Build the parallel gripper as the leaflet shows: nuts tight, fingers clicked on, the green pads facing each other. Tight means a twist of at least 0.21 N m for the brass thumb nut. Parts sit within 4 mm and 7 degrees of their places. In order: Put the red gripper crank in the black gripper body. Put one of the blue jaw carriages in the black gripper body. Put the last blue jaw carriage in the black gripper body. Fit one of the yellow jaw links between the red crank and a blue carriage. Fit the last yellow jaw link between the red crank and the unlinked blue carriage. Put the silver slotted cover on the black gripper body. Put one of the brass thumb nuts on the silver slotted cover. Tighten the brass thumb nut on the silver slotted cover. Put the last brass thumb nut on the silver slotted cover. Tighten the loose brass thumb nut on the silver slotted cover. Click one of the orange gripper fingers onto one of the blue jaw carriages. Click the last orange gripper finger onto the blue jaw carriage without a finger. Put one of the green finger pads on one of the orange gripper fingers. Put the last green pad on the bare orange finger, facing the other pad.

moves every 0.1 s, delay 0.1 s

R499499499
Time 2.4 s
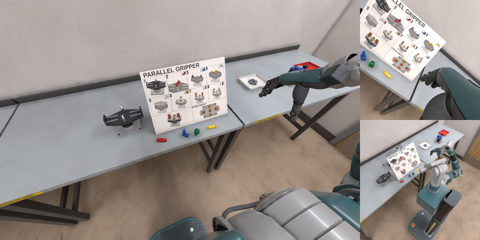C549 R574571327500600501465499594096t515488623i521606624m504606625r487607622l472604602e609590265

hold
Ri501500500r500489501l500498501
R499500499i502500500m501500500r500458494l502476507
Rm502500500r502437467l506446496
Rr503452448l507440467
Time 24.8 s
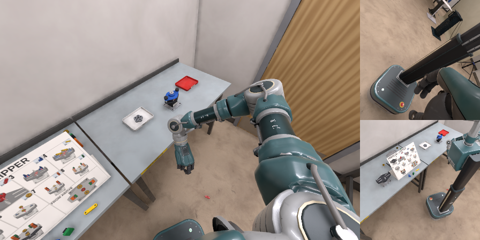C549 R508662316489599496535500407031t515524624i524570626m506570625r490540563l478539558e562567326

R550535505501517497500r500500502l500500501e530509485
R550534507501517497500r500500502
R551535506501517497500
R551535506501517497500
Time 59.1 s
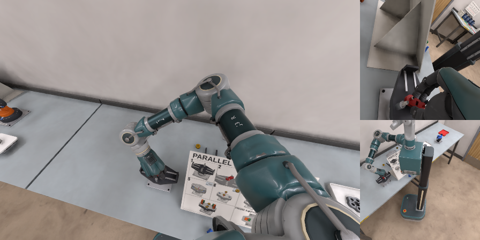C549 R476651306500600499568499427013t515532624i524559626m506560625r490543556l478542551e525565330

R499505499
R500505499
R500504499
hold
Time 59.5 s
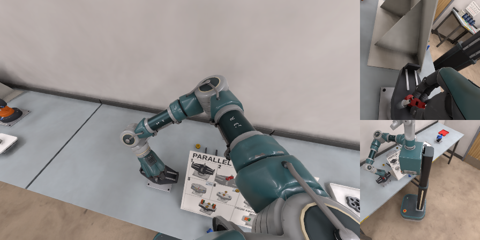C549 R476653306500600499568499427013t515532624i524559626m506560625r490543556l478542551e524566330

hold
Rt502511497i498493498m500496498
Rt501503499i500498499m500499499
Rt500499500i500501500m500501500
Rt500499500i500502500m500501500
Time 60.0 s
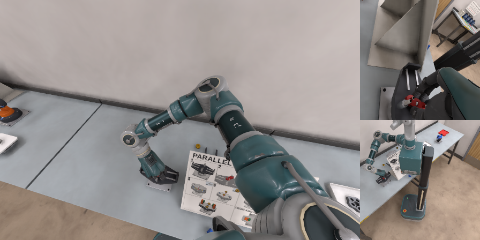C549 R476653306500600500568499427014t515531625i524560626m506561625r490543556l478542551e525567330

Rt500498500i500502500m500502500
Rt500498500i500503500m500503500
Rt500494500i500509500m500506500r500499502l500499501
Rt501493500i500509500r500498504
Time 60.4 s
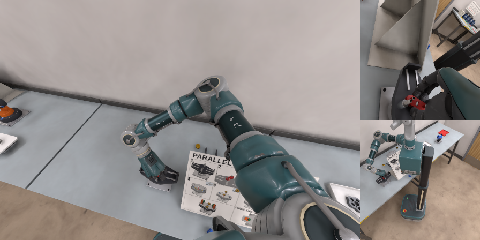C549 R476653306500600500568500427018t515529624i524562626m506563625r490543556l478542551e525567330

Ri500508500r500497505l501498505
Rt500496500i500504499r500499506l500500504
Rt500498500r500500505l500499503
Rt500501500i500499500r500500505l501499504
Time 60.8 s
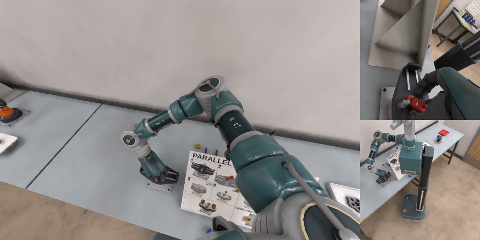C549 R476653306500600500568500427031t515523624i524571625m506568625r490540562l478540556e525567330

Rt500506499i500498500m500497499r500500502l501499503
Rt500511498i499496499m500495498r500500498l501501499
R499497498i499497500m500496499l501500497
R499486499t500507499i500497500r500500497l501500497
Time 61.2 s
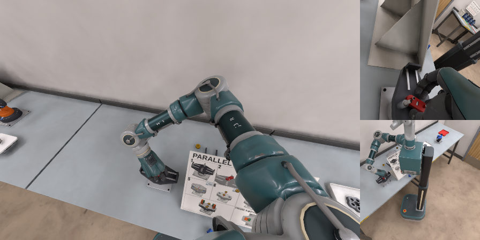C549 R476653306500600500568500427024t515528623i524569625m506566624r490540565l479539558e525567330

R500473499t500494502i501500501m500504502r500500502l500500502
R500464499m500504501r500500502l500500502
R500464499r500500502
R499477499t500498500r500500502l500500502
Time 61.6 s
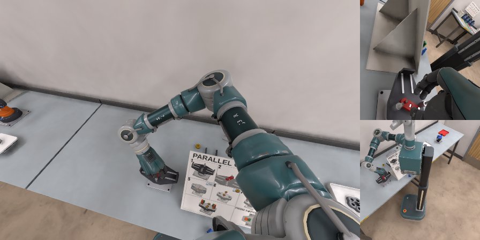C549 R476644306500600500568500427025t515528624i524568625m506567625r490540565l479539558e527561331

Rr500500501
hold
hold
hold
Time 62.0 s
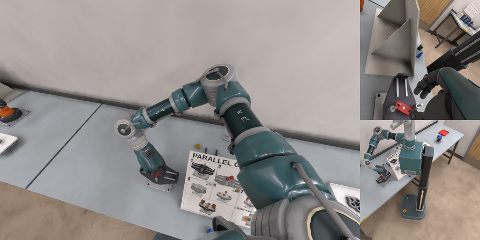C549 R476639306500600499568500427027t515526624i524568625m506568625r490540566l479539560e527558331

Rt500495501i499507502m500495497
Rt499484502i497519502m499483485
Rt500473501i495526501m499476465
Rt500472498i494525497m500483458
Rt501480497i495517496m501494472
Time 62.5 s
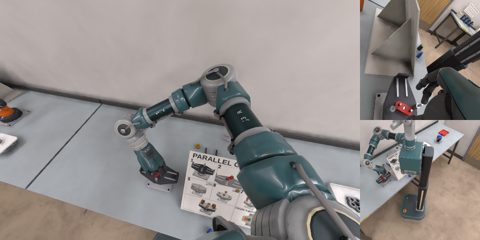C549 R476639306500600499568500427043t515510627i521587628m505549606r490540566l479539560e527558331

Rt500488497i496509497m501499488
Rm500500495
Rm500501496
hold
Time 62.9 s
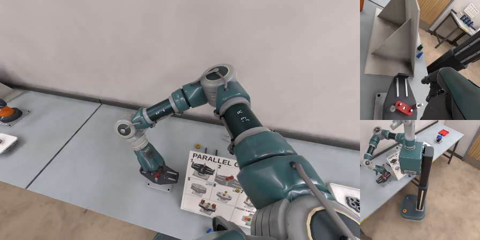C549 R476639306500600499568500427069t515489623i515604624m506542577r490540566l479539560e527558331

hold
hold
R508495507501501500500t500508501i500497501
R517493517500502500500t500514502i500492502
R529496530500504501500t500515501i500489501
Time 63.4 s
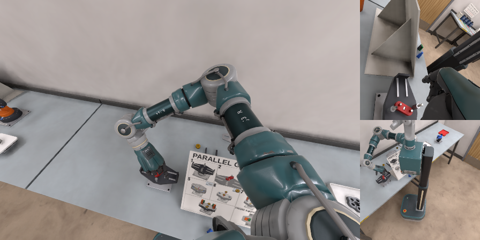C549 R477638307500600500568500427069t515490623i515605624m506544574r490540566l479539560e529558331

R536503537500506501500t500512500i500487500e539495500
R541507542500507501500t500511500i500489500e540496498
R542509543500507501500t500512500i500488500
R544510541500508501500t500513500i500488500
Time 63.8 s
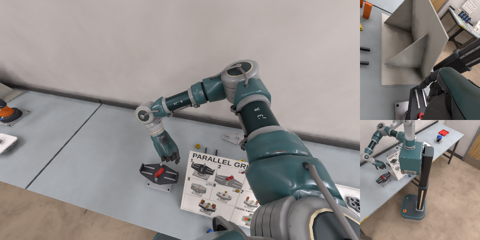C549 R491638321498600499562501422043t515508624i515589625m506544574r490540566l479539560e543555331

R546510538500509500500t500511500i500489500
R550509532499511501500t500509500i500488500
R554509527499512501500t500508500i500488500
R558509520499514501500t500500499i500497499
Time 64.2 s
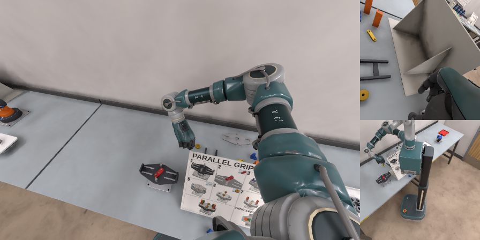C549 R507642335497600499554500416024t515521625i515576626m506544574r490540566l479539560e559557328

R559508513500515502500t501507498i501492498m500500498r500500499l500500499
R560507505500517502500t500504500i500497500m500500501r499500500l500499500e543499479
R561507499500518502500t500502500i500497500m501500500r499500500l500500499
R561506496500518502500t500506499i500493499m500500498r500500498l500501498
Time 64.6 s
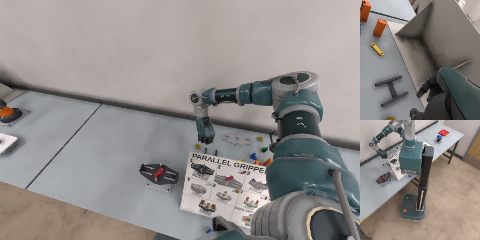C549 R531646342493600498535500406012t515527623i516565624m506544573r490540566l479539559e577558320

R562507493500518502500t500499500i499501500m499500500r501500500l501500500
R561506492500518503500t500504499i500497499m499500500
R561506491500519503500t500498501i500503501m500500502
R561506491500519503500t500502500i500498500m501500500
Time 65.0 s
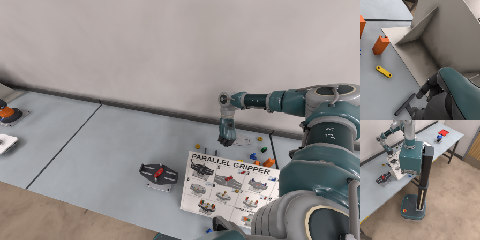C549 R559650340489599500507501400007t515530623i515562624m506543573r490540565l479539559e594559307

R560506491500518502500t501507498i501493498m500500497r499500498l500501498
R556506492500517502500t500498501i499502501m500500501r499500500l500500501
R551506493500515502500i499505501m500500502r500500501l500500501
R543508493501513502500
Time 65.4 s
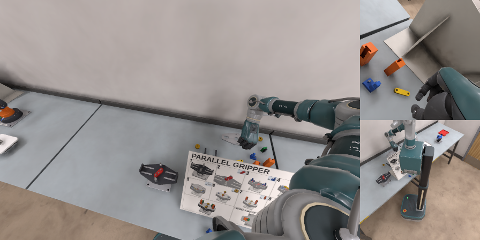C549 R583652336485599503481500402002t516534623i516559624m506543572r490540565l479539558e603559295

R535510494501511501500
R522514496501507500500
R511515497500503500500
R502511498500501500500
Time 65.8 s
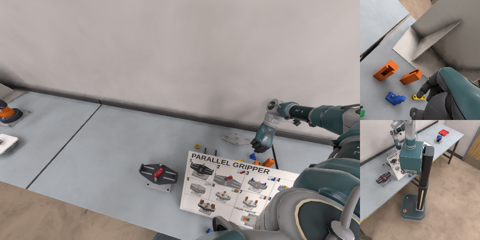C549 R598657335484598506466501406010t515529625i515564625m507543575r490540566l479539560e605561292

hold
hold
R500498498
hold
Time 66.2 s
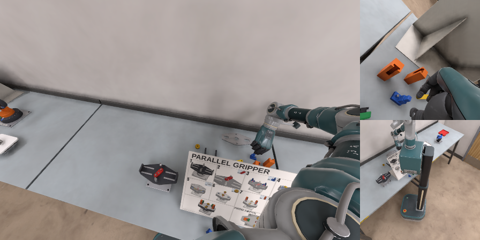C549 R599660334484598506465500406010t515529625i515564625m507543575r490540566l479539560e604562293

hold
hold
R499498498
hold
hold
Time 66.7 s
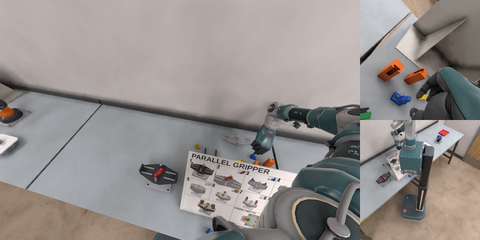C549 R599659334484598507465500406010t515529625i515564625m507543575r490540566l479539560e604562293

hold
R500508495500502500500t500499499i500502500
R501516492500503500500
R501521492500503500500t500499500
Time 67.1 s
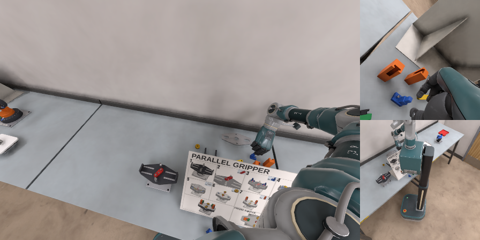C549 R600662333484598507463500407011t515528624i515565625m507543575r490540566l479539560e604562293

R500520496
R499517498e490509513
R499513499
R499507499
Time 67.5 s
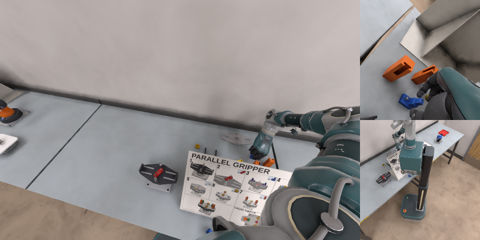C549 R600669332484598507462500408012t515527624i515566625m507543575r490540566l479539560e602565296

hold
hold
hold
Rt500503500i500499500
Rt500505500i500496500
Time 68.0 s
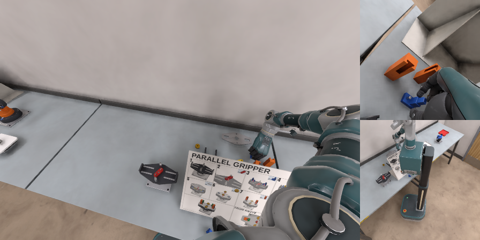C549 R600670332484598507462500408012t515528624i515566625m507543575r490540566l479539560e601565298

Rt500505500
Rt500505500i500496500
Rt500505500i500496500
Rt500504500i500496500
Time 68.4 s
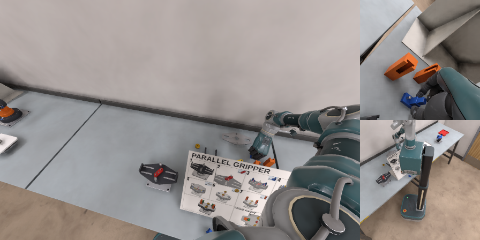C549 R600670332484598507462500408005t515533624i515562625m507543575r490540566l479539560e601565298

Rt500501500i500499500
Rt501507498i501494498m500500499r500500499l500500499
Rt501513495i502488495m500500497r500500497l500500497
Rt502517493i503484494
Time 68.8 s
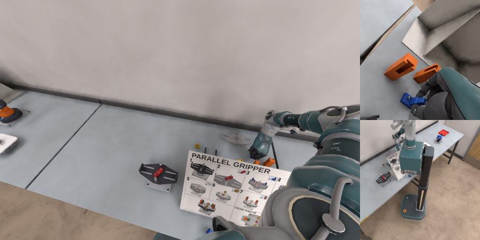C549 R600670332484598507462500408002t515535625i515561625m507543574r490540566l479539559e601565298

Rm500500497r500500497l501501497
R499496499t501516494m500500497r500500497
R500484499m500500497r500500497l501501498
R497471499500498500500m500500497r500500497l500500498
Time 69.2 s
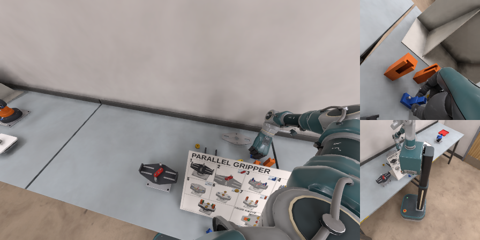C549 R600669332484598507462500408000t515537624i516560625m507544570r490540561l479540555e601565297

R485464499500490500500
R469466501500481500500t502515495i502484494m500500497r500501497l500500498
R455476503500473500500
R448486504500469499500m500500497l500501498
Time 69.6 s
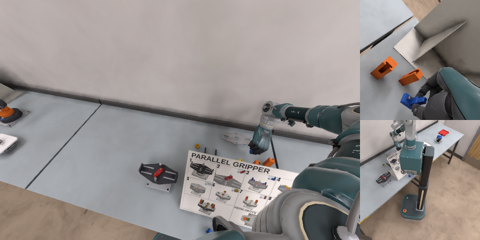C549 R592656333483598504478501402000t515536624i516560625m507544567r491541558l479540553e605560293

R445492504500467499500m500500497r499501499
R445493504500466500500
R445494502500466500500e472498532
R445493502500466500500m500501499r500501499l500501499
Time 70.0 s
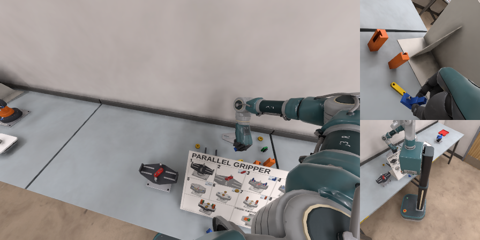C549 R570653335483599496525500403000t515536624i516560625m507544563r490542557l478541551e599559301

R444493503500467500500
R445494503500467500500
R445494503500466500500
R445493502500466500500
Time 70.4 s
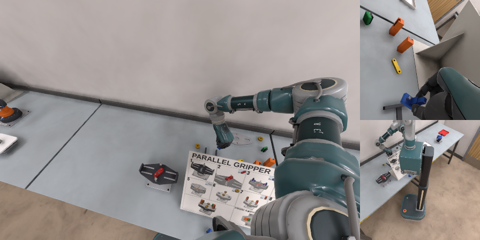C549 R548651337487599489567500426001t515536624i516560625m507545563r490542556l478542551e586558314

R444493502500466500500
R445494502500467500500e451498523
R445494503500467500500e449497520
R445493502500466500500e450497516
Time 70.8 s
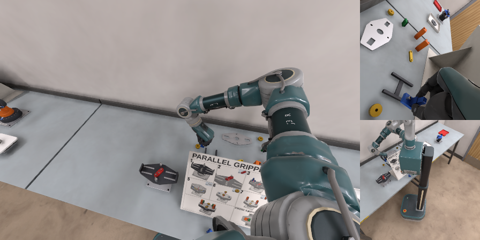C549 R529649339493599484592500460001t515536624i516560625m507545563r490542556l478542551e567558324

R447493500501466501500e453497512
R450493497501466501500e454495509
R455492493501467500500
R459491487500467500500
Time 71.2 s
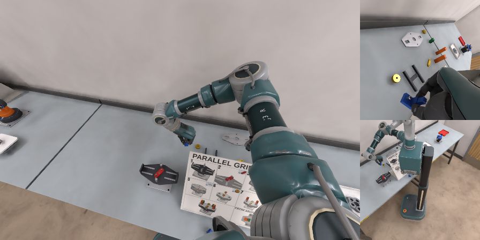C549 R506646340502599483599500513001t515536624i516560625m507545563r490542556l478542551e548556330

R466489480500466500500
R473488473500466500500
R481487465500466501500
R488486458500467501500
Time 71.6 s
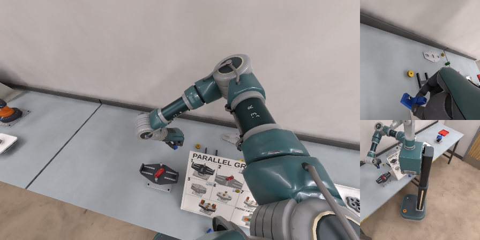C549 R493641332510598486582500557001t515536624i516560625m507545563r490542556l478542551e536552331

R495485451500467500500
R499485447500467500500
R501488447500468500500
R501495453500472500500
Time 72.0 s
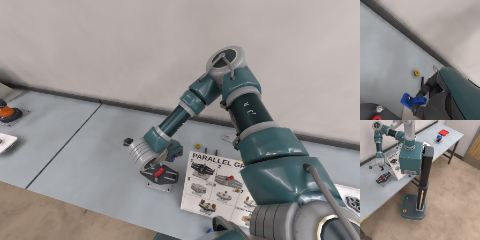C549 R490636313515599492547500588001t515536624i516560625m507545563r490542556l478542551e530547331

R501511468500482500500
R500526484500492500500
R500529495
R499524499
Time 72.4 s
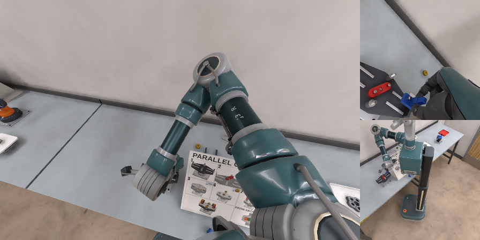C549 R491642302517599496526499597001t515536624i516560625m507545563r490542556l478542551e522551331

R499513499500500500500
hold
hold
R499500499499500500500
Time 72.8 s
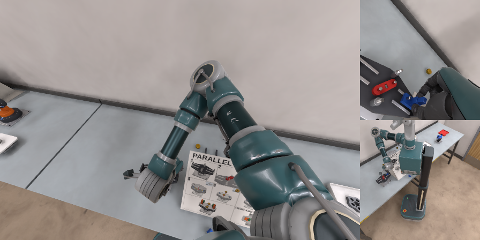C549 R491646302517599496526499597001t515536624i516560625m507545563r490542556l478542551e521556330

R499502500495501501500
R500504501491503502500
R500505501491503503500
R500505499
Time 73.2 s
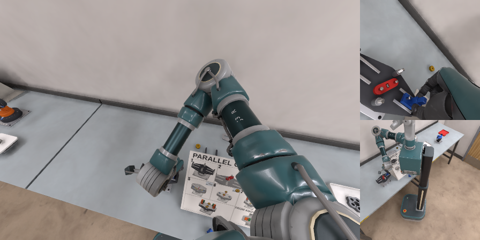C549 R491647302515598490527506596001t515536624i516560625m507545563r490542556l478542551e525555331

R499504500e502497501
R500502502e500496500
R500501502502500499500e497500501
R500501498507500498500
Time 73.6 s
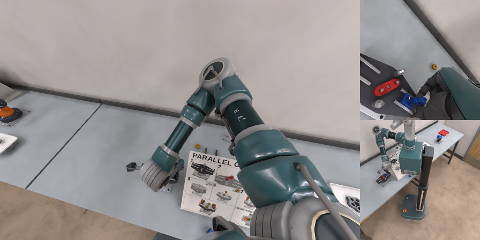C549 R491649303513598485528510595001t515536624i516560625m507545563r490542556l478542551e527554331

R499502495509500498500t503516495r500501500
R498502495508500498500
R499502496505500499500
hold
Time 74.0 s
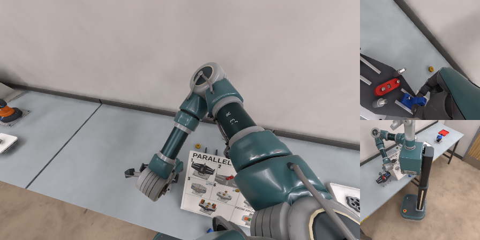C549 R490649303516599495528500596001t515536624i516559625m507545563r490543556l478542551e521557330

hold
hold
R499500499
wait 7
Rt502512496i502489497
Rt501503499i501497499
Rt500499500i500501500
Rt500499500
Rt500498500i499502500
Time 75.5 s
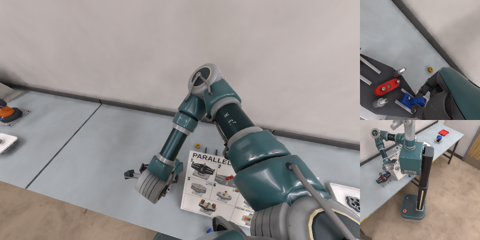C549 R490649302516599496528499596004t515534624i516561625m507545563r490543556l478542551e519558330

Rt500498500
Rt500492500i499506500m500500502r500499502l500499501
Ri500506500m500499505r500497503l500499503
Ri500504500m500497506r500498506l501498506
Rm499499506r500499505l500499504
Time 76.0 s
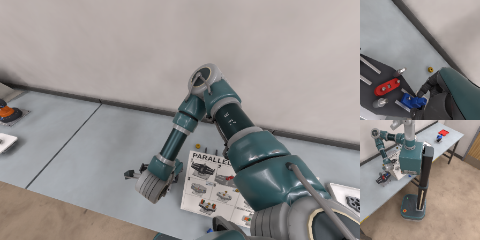C549 R490649302516599496528499596013t515528625i515566625m507544565r490542558l478541552e519558330

Rm499500506r500499504
Rm500501504r500499503l500500502
Rr500500502
R500500498m500501502r500500502
